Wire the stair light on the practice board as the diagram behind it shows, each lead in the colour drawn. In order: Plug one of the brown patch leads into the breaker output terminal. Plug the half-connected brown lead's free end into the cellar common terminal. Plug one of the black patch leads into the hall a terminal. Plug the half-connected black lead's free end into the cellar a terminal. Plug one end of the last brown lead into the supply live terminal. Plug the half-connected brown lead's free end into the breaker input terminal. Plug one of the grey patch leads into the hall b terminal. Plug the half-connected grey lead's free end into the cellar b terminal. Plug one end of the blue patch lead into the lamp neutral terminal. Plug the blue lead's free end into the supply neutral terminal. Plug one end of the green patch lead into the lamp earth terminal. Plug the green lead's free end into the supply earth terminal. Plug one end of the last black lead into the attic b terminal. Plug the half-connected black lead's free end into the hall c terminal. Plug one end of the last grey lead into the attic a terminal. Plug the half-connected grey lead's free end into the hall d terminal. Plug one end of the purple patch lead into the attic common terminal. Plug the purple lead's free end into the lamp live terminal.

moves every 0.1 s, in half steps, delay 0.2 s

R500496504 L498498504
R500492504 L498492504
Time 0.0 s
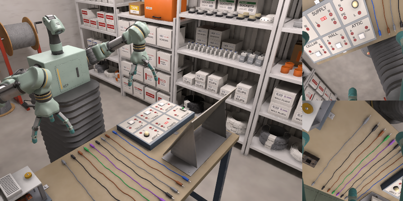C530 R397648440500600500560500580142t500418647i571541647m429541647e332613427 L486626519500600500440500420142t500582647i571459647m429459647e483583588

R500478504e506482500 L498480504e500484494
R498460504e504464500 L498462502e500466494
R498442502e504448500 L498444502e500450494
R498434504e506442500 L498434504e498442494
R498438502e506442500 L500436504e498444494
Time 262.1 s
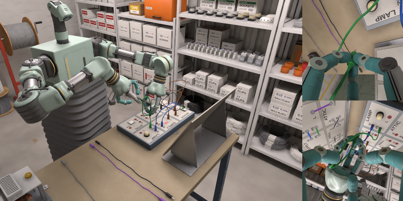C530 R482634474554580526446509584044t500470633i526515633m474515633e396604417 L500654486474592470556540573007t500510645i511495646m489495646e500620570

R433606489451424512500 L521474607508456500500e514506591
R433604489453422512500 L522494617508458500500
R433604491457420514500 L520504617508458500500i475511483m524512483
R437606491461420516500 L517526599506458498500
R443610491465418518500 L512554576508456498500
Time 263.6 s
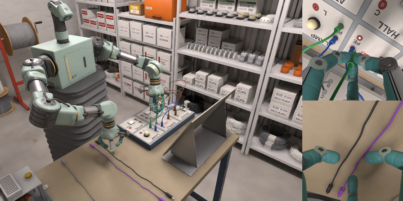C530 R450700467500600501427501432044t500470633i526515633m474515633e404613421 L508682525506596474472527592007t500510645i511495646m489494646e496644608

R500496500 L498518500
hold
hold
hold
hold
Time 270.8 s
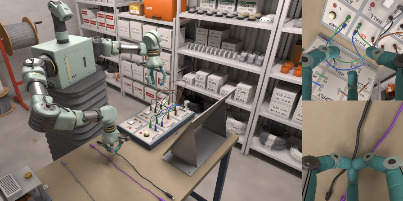C530 R453702465505600503421505439000t500491634i507504634m494504634e401616420 L506641532507596474472527592049t500533646i528484647m472484647e503617609

R560360451519564471500 L496498496500504500500
R569364445519564471500e467458490 L491500488498508500500
R577372438519564471500 L483500477496518500500
R585378436519562471500 L474502463496526502500
R589386432519562471500 L470500453494532502500
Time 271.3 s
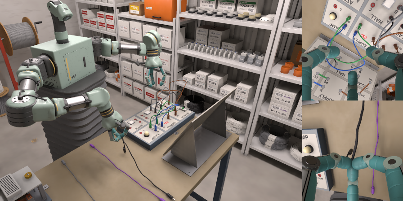C530 R465670455529595508406530485000t500491634i507504634m494504634e388606414 L506641531506596474474527593050t500533646i528484647m472484647e503617608

R595394427519564471500 L465502446494536500500
R600404423519564471500 L465504446492538500500
R604412423517564469500 L463504444492540500500
R608422419517564469500 L465504446492540502500
R612428418517564469500 L465502446492540500500
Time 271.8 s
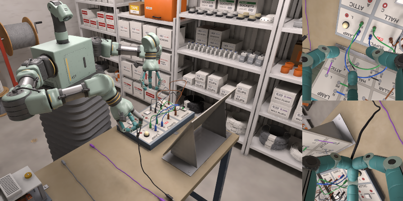C530 R487645438552585501420548536000t500491634i507504634m494504634e390600415 L499641520498595469497531595050t500533646i528484647m472484647e504619600

R618440414517564471500 L465502446492540500500
R618452414517562471500 L463502446492540500500
R606462423515556473500 L463504446492540502500
R589464436511546477500 L465504446492540502500
R558462459505530486500 L465504444492538502500
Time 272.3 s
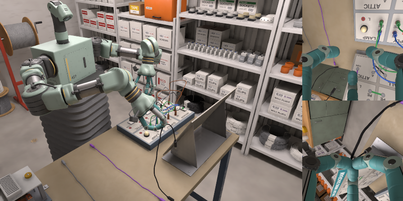C530 R514629418566573482460554574000t500491634i507504634m494504634e405600422 L491643507487593466526536590050t500533646i528484647m472484647e503621589

R529458481502516492500 L463502446492538500500
R508452496 L463502446492538500500
R498444502 L465500450492536500500
R494428506 L472500459494528500500
R492410510500500498500 L481500473496518500500
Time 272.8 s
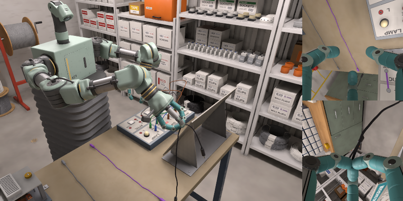C530 R527621408568567471484552584000t500491634i507504634m494504634e417597430 L483644494475591467551541575050t500533646i528484647m472484647e501621577

R487394521502500498500 L489500489498510500500
R481384531504502498500 L496498498
R472378543508502498500
R465378554510504498500
R455388564512504497500
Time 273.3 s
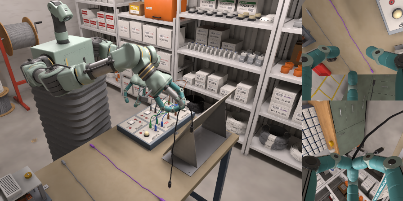C530 R525601410569567472485552584000t500491634i507504634m494504634e418585433 L479645488470590469561544566050t500533646i528484647m472484647e500621570

R450404575514504497500
R440434587516504495500
R435462597518504493500
R425484608522506493500
R420494618524506493500
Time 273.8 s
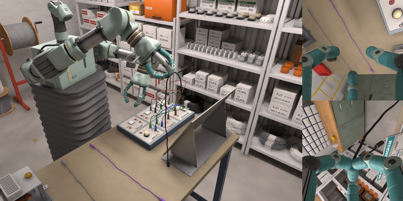C530 R516578425570567476489544589000t500491634i507504634m494504634e412571435 L479644488470590468561544566050t500533646i528484647m472484647e500621570

R414496624524506493500
R412500628524506495500
R416498624524506495500
R424498616524506495500
R433498601520504495500
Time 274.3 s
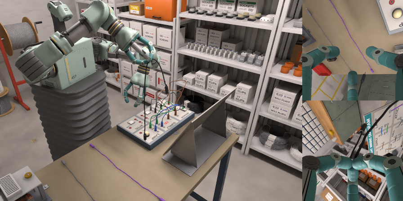C530 R498576451573566484496528596000t500491634i507504634m494504634e402570429 L479644488470590468561544566050t500533646i528484647m472484647e500621570

R440498591518504495500
R448498579516504495500e502490506
R453498568514504497500e504488508
R463498556512502497500e504492506
R470498546
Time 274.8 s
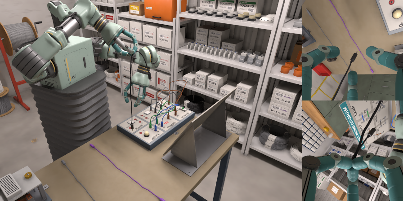C530 R483576474575565490501514599000t500491634i507504634m494504634e400568429 L479644488470590468561544566050t500533646i528484647m472484647e500621570

R477498531506500498500
R485498521504500500500
R493498512
R496498506
hold
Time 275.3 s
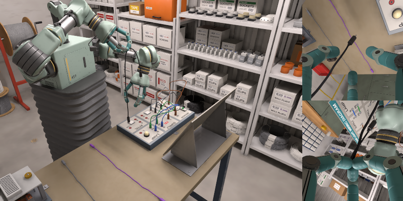C530 R477576483577564493503507600000t500491634i507504634m494504634e401566430 L479644488470590468561544566050t500533646i528484647m472484647e500621570

hold
hold
hold
hold
L498498504
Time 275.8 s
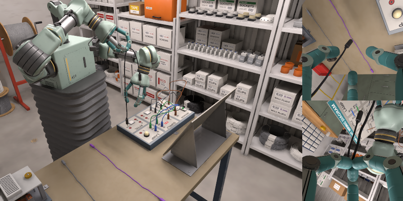C530 R477576483576564494502507600000t500491634i507504634m494504634e401565431 L479644488470590468561544566050t500533646i528484647m472484647e500621570

hold
hold
hold
hold
hold
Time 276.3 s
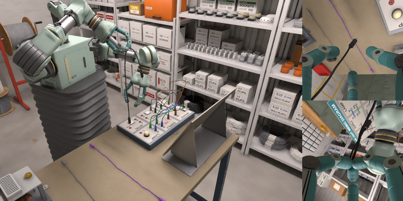C530 R477576483576564494502507600000t500491634i507504634m494504634e401566431 L479644488470590468561544566050t500533646i528484647m472484647e500621571

hold
hold
hold
hold
hold
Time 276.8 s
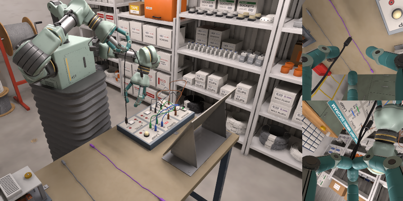C530 R477576483576564494502507600000t500491634i507504634m494504634e401566431 L479644488470590468561544566050t500533646i528484647m472484647e500621571

hold
hold
hold
hold
hold
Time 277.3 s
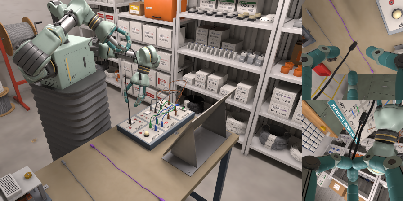C530 R477576483576564494502507600000t500491634i507504634m494504634e401566431 L479644488470590468561544566050t500533646i528484647m472484647e500621571

hold
hold
hold
hold
hold
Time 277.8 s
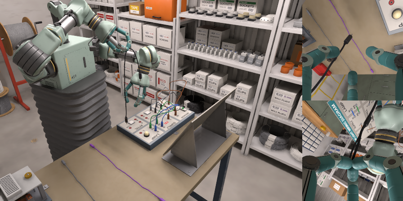C530 R477576483576564494502507600000t500491634i507504634m494504634e401566431 L479644488470590468561544566050t500533646i528484647m472484647e500621571

hold
hold
hold
hold
hold
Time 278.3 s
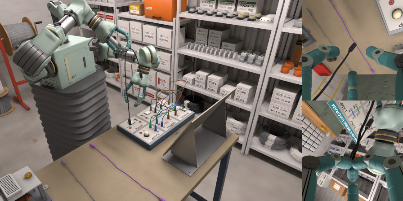C530 R477576483576564494502507600000t500491634i507504634m494504634e401566431 L479644488470590468561544566050t500533646i528484647m472484647e500621571

hold
hold
hold
hold
hold
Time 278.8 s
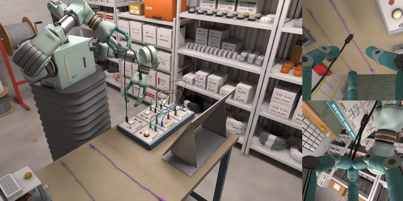C530 R477576483576564494502507600000t500491634i507504634m494504634e401566431 L479644488470590468561544566050t500533646i528484647m472484647e500621571

hold
hold
hold
hold
hold
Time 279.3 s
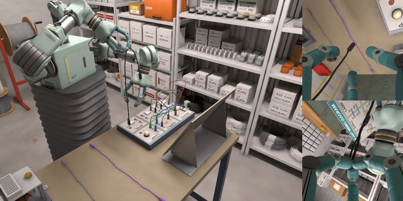C530 R477576483576564494502507600000t500491634i507504634m494504634e401566431 L479644488470590468561544566050t500533646i528484647m472484647e500621571

hold
hold
hold
hold
hold
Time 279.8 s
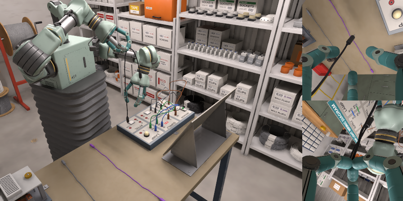C530 R477576483576564494502507600000t500491634i507504634m494504634e401566431 L479644488470590468561544566050t500533646i528484647m472484647e500621571

hold
hold
hold
hold
hold
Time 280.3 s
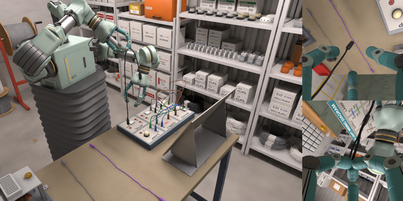C530 R477576483576564494502507600000t500491634i507504634m494504634e401566431 L479644488470590468561544566050t500533646i528484647m472484647e500621571

hold
hold
hold
hold
hold
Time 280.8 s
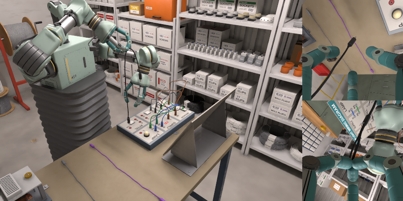C530 R477576483576564494502507600000t500491634i507504634m494504634e401566431 L479644488470590468561544566050t500533646i528484647m472484647e500621571

hold
hold
hold
hold
hold
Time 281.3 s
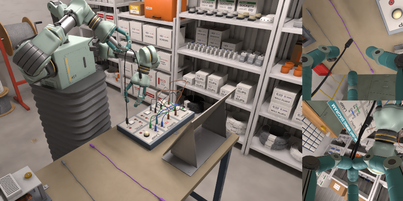C530 R477576483576564494502507600000t500491634i507504634m494504634e401566431 L479644488470590468561544566050t500533646i528484647m472484647e500621571

hold
hold
hold
hold
hold
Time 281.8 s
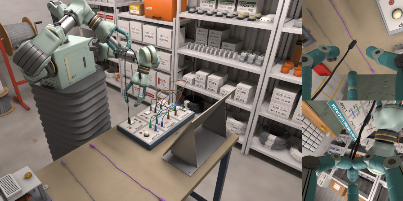C530 R477576483576564494502507600000t500491634i507504634m494504634e401566431 L479644488470590468561544566050t500533646i528484647m472484647e500621571

hold
hold
hold
hold
hold
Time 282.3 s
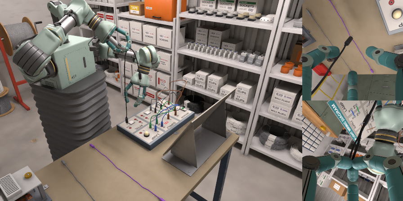C530 R477576483576564494502507600000t500491634i507504634m494504634e401566431 L479644488470590468561544566050t500533646i528484647m472484647e500621571

hold
hold
hold
hold
hold
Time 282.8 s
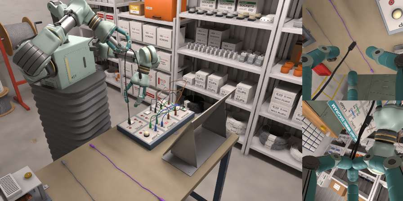C530 R477576483576564494502507600000t500491634i507504634m494504634e401566431 L479644488470590468561544566050t500533646i528484647m472484647e500621571

L496500500i499500500m501500500
L492510494t500491500i492504500m508504500
L483524485t500488500i490506500m510506500
L475542473t500488500i490506500m510506500
L468556466t500498499i496502499m503502499
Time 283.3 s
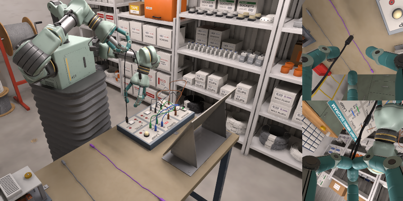C530 R477576483576564494502507600000t500491634i507504634m494504634e401566431 L479645488470590468561544566046t500531647i527484647m473484647e499621570

L468564466t500495498i492505497m508505497
L470564469t500499500i499501500m501501500
L477554479t500496500i496503499m504503499
L483540487t500495498i494504497m506504497
L492520494t500501500i500500501m500500501
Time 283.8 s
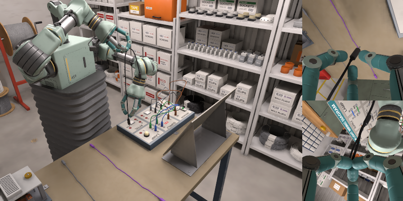C530 R477577483576564494502507600000t500491634i507504634m494504634e401566431 L473658480470590469561544566021t500519645i515491645m485491645e496630565

L496506500t500499500i497501500m503501500
Lt500496499i494503498m506503498
Lt500493498i491505496m509505496
Lt500502502i505497502m496497502
hold
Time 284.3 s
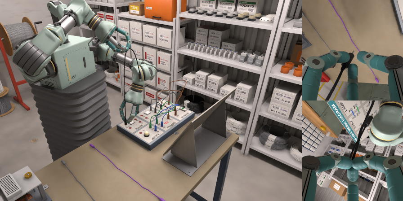C530 R477576483576564494502507600000t500491634i507504634m494504634e401566431 L471663478470590468561544566012t500516645i511494645m488493645e494633563

Lt500505502
hold
hold
Lm499500500
hold
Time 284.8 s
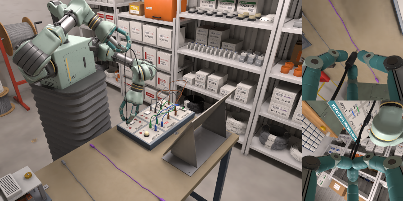C530 R477576483576564494502507600000t500491634i507504634m494504634e401566431 L471663478470590468561544566020t500518646i516491646m485491646e494633563

hold
hold
hold
hold
hold
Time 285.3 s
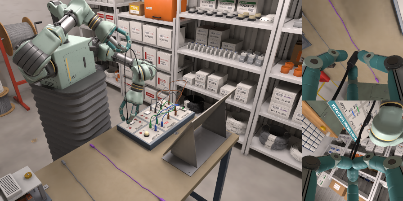C530 R477576483576564494502507600000t500491634i507504634m494504634e401566431 L471663478470590468561544566021t500518646i516491647m484491646e494633563

hold
hold
hold
hold
hold
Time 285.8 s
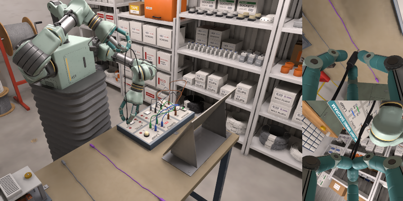C530 R477576483576564494502507600000t500491634i507504634m494504634e401566431 L471663478470590468561544566021t500518646i516491647m484491646e494633563

hold
hold
hold
hold
hold
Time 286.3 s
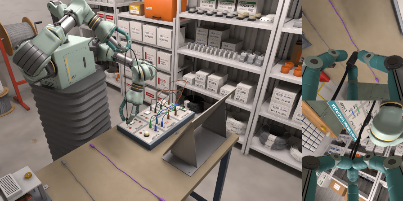C530 R477576483576564494502507600000t500491634i507504634m494504634e401566431 L471663478470590468561544566021t500518646i516491647m484491646e494633563

hold
L496498498t500495500i496502500m504502500
L494498496
L496498496t500495500i495503500m504502500
L498498498t500495500i495503500m504503500
